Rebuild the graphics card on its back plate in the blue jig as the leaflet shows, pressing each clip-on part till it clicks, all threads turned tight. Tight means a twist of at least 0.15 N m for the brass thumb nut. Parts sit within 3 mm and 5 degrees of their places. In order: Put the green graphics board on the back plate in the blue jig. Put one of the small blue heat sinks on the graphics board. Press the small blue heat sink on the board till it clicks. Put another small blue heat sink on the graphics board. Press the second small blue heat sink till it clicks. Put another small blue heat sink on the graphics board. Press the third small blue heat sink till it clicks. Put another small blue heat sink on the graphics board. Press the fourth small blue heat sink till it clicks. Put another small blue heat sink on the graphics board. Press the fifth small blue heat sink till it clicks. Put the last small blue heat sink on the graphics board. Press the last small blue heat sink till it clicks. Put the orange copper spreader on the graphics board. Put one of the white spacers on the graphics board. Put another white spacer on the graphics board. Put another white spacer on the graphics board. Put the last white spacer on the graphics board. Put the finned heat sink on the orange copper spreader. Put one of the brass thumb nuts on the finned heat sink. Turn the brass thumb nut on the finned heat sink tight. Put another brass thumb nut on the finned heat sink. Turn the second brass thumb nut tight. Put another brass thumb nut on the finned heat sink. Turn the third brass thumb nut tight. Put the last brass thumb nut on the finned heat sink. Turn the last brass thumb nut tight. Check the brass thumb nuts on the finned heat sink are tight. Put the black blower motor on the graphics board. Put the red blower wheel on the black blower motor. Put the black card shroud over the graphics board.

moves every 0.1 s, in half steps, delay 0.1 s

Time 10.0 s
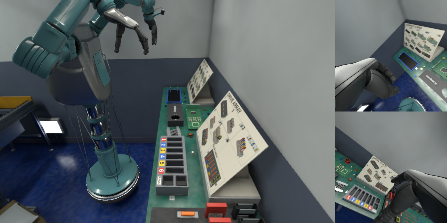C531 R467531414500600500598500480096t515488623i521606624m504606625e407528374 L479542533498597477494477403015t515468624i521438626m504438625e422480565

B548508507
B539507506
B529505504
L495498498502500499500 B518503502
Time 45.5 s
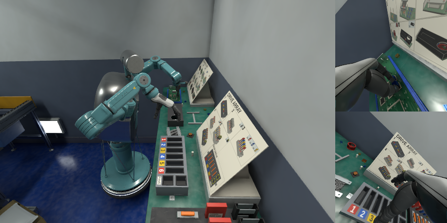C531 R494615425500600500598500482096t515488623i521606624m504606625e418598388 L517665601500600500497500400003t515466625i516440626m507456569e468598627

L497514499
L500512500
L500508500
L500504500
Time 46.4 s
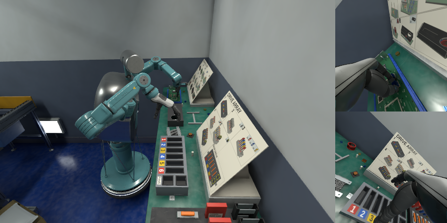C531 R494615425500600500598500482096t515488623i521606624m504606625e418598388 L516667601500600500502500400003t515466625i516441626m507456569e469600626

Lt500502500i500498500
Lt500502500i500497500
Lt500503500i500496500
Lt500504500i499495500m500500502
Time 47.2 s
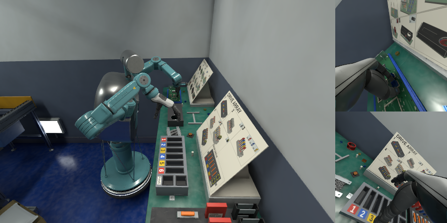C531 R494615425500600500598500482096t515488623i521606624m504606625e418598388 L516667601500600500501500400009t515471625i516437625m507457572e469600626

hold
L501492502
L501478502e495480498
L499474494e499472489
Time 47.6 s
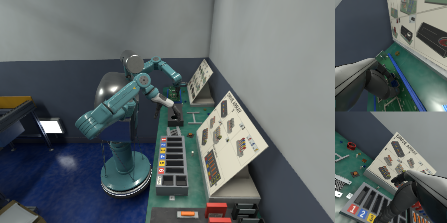C531 R494615425500600500598500482096t515488623i521606624m504606625e418598388 L516666601500600500501500400010t515471625i515435625m507457574e469598626

L498484474i499498500e507470478
L498498470i500502500
L498504483i500503500
L498510496i500503500
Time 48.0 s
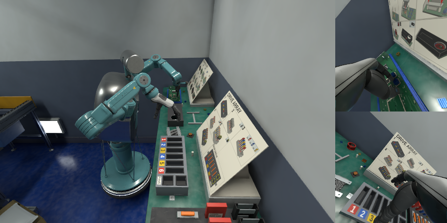C531 R494615425500600500598500482096t515488623i521606624m504606625e418599388 L516664597500600500501500400012t515471625i515432626m507457574e470595623

L500518500i500502500
L499526498
L499536498i500502500
L501540497497500504500
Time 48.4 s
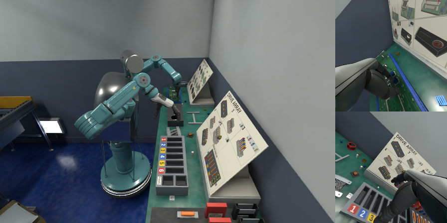C531 R494615425500600500598500482096t515488623i521606624m504606625e418598388 L516664597501600501502501400010t515471625i515435625m507457574e471595622

hold
Li500501500
hold
hold
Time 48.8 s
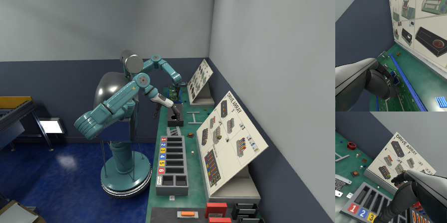C531 R493615425500600500598500482096t515488623i521606624m504606625e418598388 L516665597501600503503503400010t515471625i515436625m507457574e472596621

L499516498t500501500i500500501
L501496497
L501482497i500500501
L504470495496504500500
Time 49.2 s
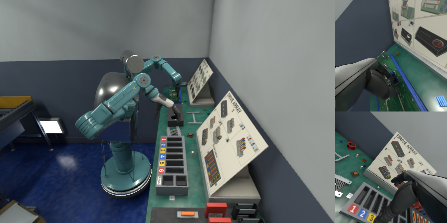C531 R494616425500600500598500482096t515488623i521606624m504606625e418599388 L516664596500600502502502400011t515471625i515435625m507457574e471596622

L517466480497514499500
L532474466498524501500
L546484449500536500500e519484463
L555494440500542500500
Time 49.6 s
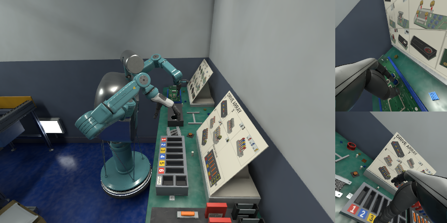C531 R494615425500600500598500482096t515488623i521606624m504606625e418599388 L519659593500600500493500400011t515472625i515435626m507457574e472593620

L554500443500540500500
L545504452500534500500
L531510468499524498500
L516518483499514498500
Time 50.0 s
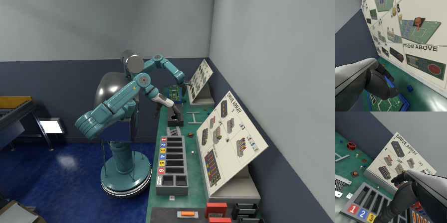C531 R494615425500600500598500482096t515488623i521606624m504606625e418598388 L531658580499600501464500407011t515472625i515435626m507457574e477593611

L507516492
hold
L500500500
hold
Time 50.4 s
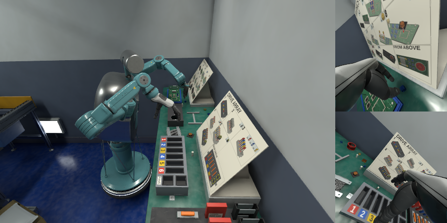C531 R494615425500600500598500482096t515488623i521606624m504606625e418598388 L532660579500600500460500408011t515472625i515435626m507457574e478594610

hold
L500512500
L500524500500502500500
L500538500
L500546500
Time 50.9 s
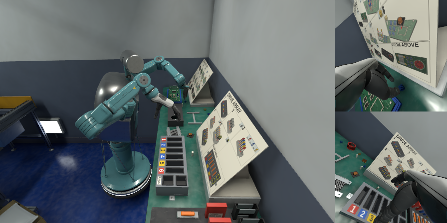C531 R494615425500600500598500482096t515488623i521606624m504606625e418598388 L532663579500600500459500409011t515472625i515435626m507457574e478595610

L500542500e507516496
L500532500
L500516500
hold
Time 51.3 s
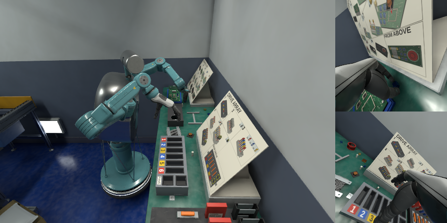C531 R494615425500600500598500482096t515488623i521606624m504606625e418599388 L532671579500600500459500409011t515472625i515435626m507457574e480599610

hold
Lt500495500i500504500
Lt501493500i501506500
Li501507500
Lt500494500i501507500
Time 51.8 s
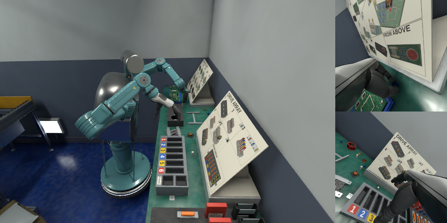C531 R494615425500600500598500482096t515488623i521606624m504606625e418599388 L532671579500600500459500409004t515467625i516440626m507457574e480599610

Lt500498499i500503499
Lt500495498i500505498m500500499
Lm500500497
Lt500493498i501506498
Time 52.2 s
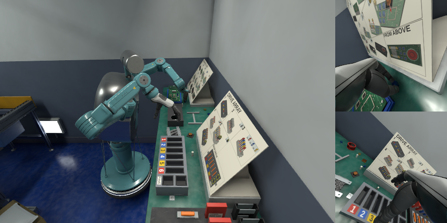C531 R494615425500600500598500482096t515488623i521606624m504606625e418599388 L532671579500600500459500409003t515466625i516441626m507457573e480599610

L500498500m500500497
L500486500
L500468500m500500498
L497452506499506498500
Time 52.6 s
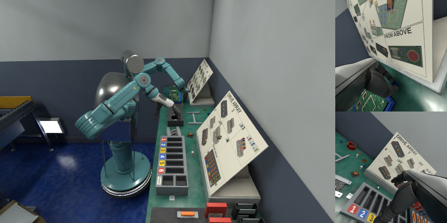C531 R494615425500600500598500482096t515488623i521606624m504606625e418599388 L532669579500600500459500409002t515466624i516441626m507456570e479599610

L489448514500516500500
L477464530500532500500
L467486542500546500500e445482571
L459498551498556501500
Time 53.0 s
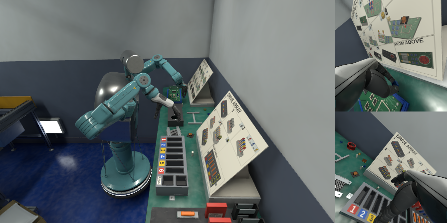C531 R494615425500600500598500482096t515488623i521606624m504606625e418598388 L528661584500600500441500419002t515466624i516441626m507456569e471593621

L456500554498562501500
L454500555500564500500
L455500557500566500500
L453500558500566500500e382534577
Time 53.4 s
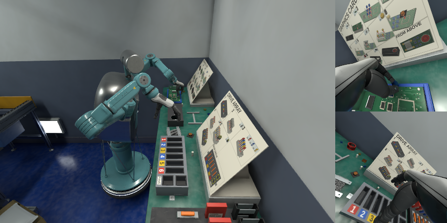C531 R494615425500600500598500482096t515488623i521606624m504606625e418598388 L520661594500600500414500448002t515466624i516441626m507456569e457595636

L453500558500564500500e378540565
L459500551500558500500e392542547
L465504545500550500500
L477516530501534502500
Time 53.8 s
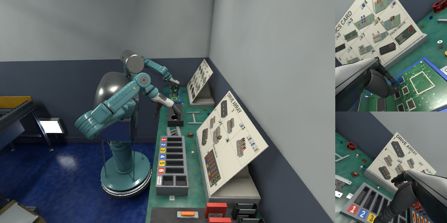C531 R494615425500600500598500482096t515488623i521606624m504606625e418598388 L510661606500600499400500494002t515466624i516441626m507456569e428605651

L489526517501520502500
L495520507
Lt502494499i501506499m500500499
hold
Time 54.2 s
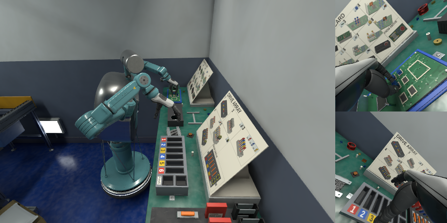C531 R494615425500600500598500482096t515488623i521606624m504606625e418598388 L508665609500600500400500503002t515466624i516441626m507456569e425608652

hold
hold
L503508501500496500500
L504514503500492500500
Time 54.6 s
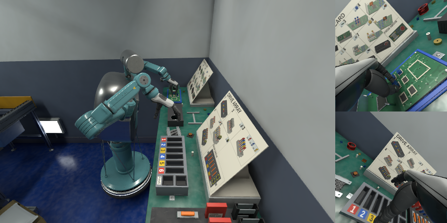C531 R494615425500600500598500482096t515488623i521606624m504606625e418598388 L508665609500600500400500502002t516466625i516441626m507456568e425608652

L504514503
L503512501500496500500
Le501508502
hold
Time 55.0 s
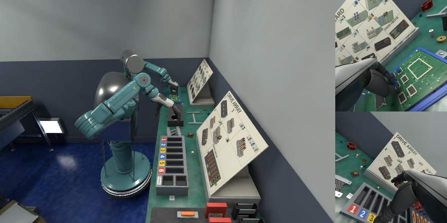C531 R494615425500600500598500482096t515488623i521606624m504606625e418599388 L509667609500600500400500498003t516466625i516441626m507456568e426609652

hold
L500502500
hold
Lt500497499i500503499
L500502500t500501500i500501500
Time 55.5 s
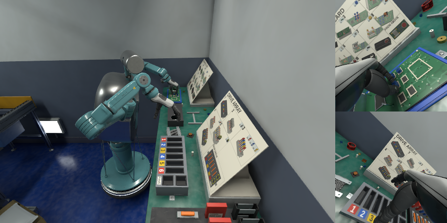C531 R494615425500600500598500482096t515488623i521606624m504606625e418599388 L509667609500600500400500498003t516466625i516442626m507456568e426609652

Li500499500
Lt500501500i500498500
Lt500502500i500497500
Lt500503500i499497500
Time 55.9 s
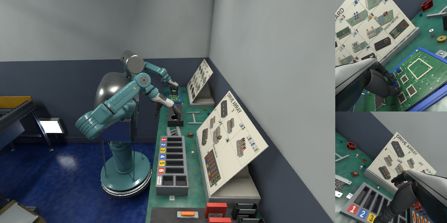C531 R494615425500600500598500482096t515488623i521606624m504606625e418599388 L509667609500600500400500498005t515468625i516440626m507456568e426609652

Lt500505500i499494500m500500502
Lt500502499i499496499m500501503
Li500497499m500501504
hold
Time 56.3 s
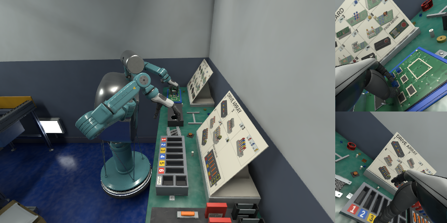C531 R494615425500600500598500482096t515488623i521606624m504606625e418599388 L509667609500600500400500498010t515472625i515438625m507457571e426609652

Lt500499500m499500502
Li500497501m499499502
L500492500i499496501
L500478500
L491474500
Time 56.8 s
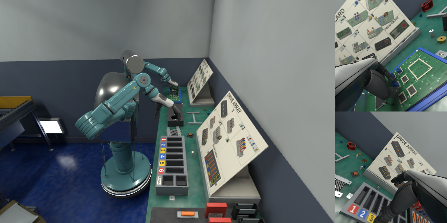C531 R494615425500600500598500482096t515488623i521606624m504606625e418599388 L509665609500600500400500498010t515471624i515435625m506457574e426609652

L474484502i500499500
L469498500i500501500
L482506500i500502500
L496512500
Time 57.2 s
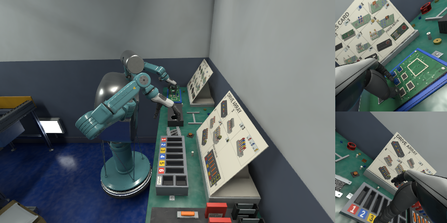C531 R494615425500600500598500482096t515488623i521606624m504606625e418599388 L504664609500600500400500498011t515471624i515434626m506456574e422610653

L498518501
L496526502500500500500
L496536500
L494540501
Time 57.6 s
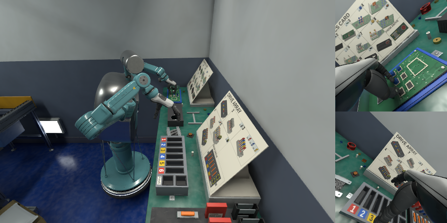C531 R494615425500600500598500482096t515488623i521606624m504606625e418599388 L505665609503600500400503498009t515471624i515437625m506456574e421611653

hold
Li500497501
Li500496501
hold
L491534500t500501500i499494502
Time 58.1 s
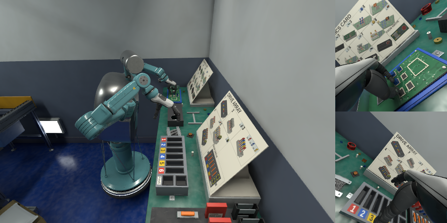C531 R494615425500600500598500482096t515488623i521606624m504606625e418599388 L505665609505600500400505498009t515471624i516438624m506456574e420612653

L493516499i499493503
L496494500i499493503
L498480496
L502468490502496504500i500495501
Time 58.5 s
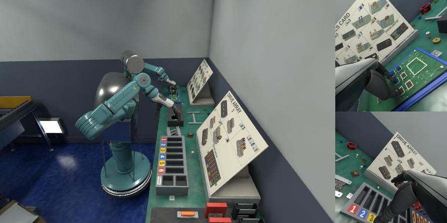C531 R494615425500600500598500482096t515488623i521606624m504606625e418599388 L504663609501600500400501498013t515472625i515432627m506456574e420611653

L503466467503488501500i500502499
L506474443503478501500i500503499e563452483
L507488418504468503500e600434466
L504496399505460502500
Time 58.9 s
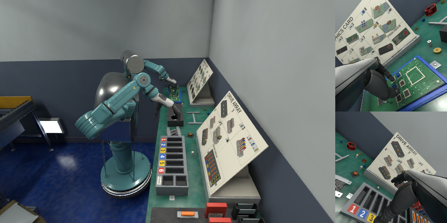C531 R494615425500600500598500482096t515488623i521606624m504606625e418598388 L505658599500600502401500484012t515472624i515434626m506456574e433602650

L492500385506454503500
L479502380506450503500
L459500386506450503500e632446373
L445500398505452502500e606456366
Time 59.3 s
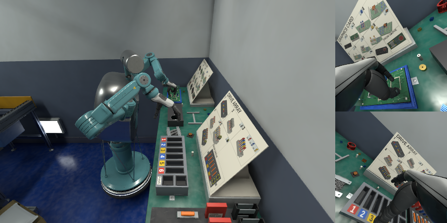C531 R494615425500600500598500482096t515488623i521606624m504606625e418598388 L500658575496600506413500451012t515472624i515434626m506456574e463590628

L445500416505458502500e579470383
L452504433504466503500e552472396
L468510456502478504500e527472425
L483516475501488502500e514482457
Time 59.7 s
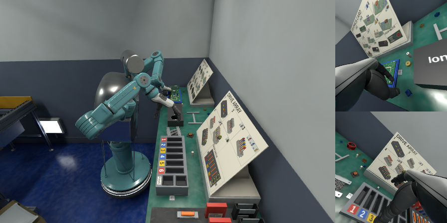C531 R494615425500600500598500482096t515488623i521606624m504606625e418598388 L491658561494600508426501433012t515472624i515434626m506456574e474585610

L494514492e506496481
L499506498
L500502500498500501500
hold
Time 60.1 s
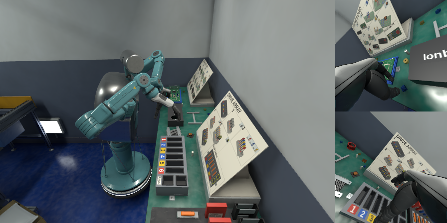C531 R494615425500600500598500482096t515488623i521606624m504606625e418598388 L490660559493599508428501430012t515472624i515434626m506456574e475583604

hold
L500510500500498500500
L499524498500494500500
L499538498501492502500
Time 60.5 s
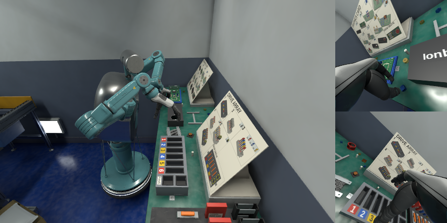C531 R494615425500600500598500482096t515488623i521606624m504606625e418598388 L490663559493599507430500429012t515472624i515434626m506456574e477584603

L500544500501492502500
L498542501
L498532501
L498516501
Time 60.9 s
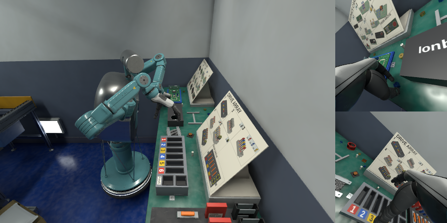C531 R494615425500600500598500482096t515488623i521606624m504606625e418598388 L489670559492599507432500426012t515472624i515434626m506456574e479589601

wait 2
L500500500
hold
Lt500495500i501507500
hold
Lt500495500i501507500
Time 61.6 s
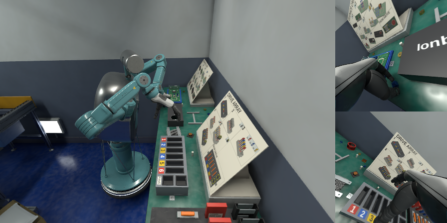C531 R494615425500600500598500482096t515488623i521606624m504606625e418598388 L489671560492599507432500426011t515471624i515435626m506456574e480590601

Lt500495500i501507500
Lt500498500i500504500
Lt500497499i500506498m500500499
Lt500496498m500500497
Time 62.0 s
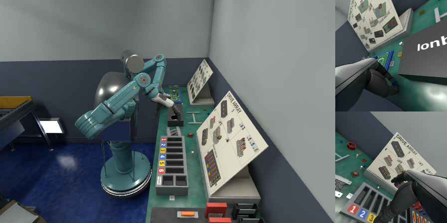C531 R494615425500600500598500482096t515488623i521606624m504606625e418598388 L489671560492599507432500426004t515467625i516441627m506456574e480590601

hold
L500492500i500503499m500500497
L500476500m500500497
L500454500
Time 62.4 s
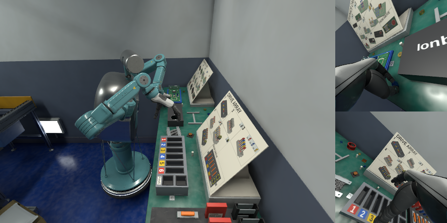C531 R494615425500600500598500482096t515488623i521606624m504606625e418598388 L489670559492599507432500426004t515467624i516442626m506456571e479589601

L500432500
L500426500
L500438500e471456508
L500462500e476462501
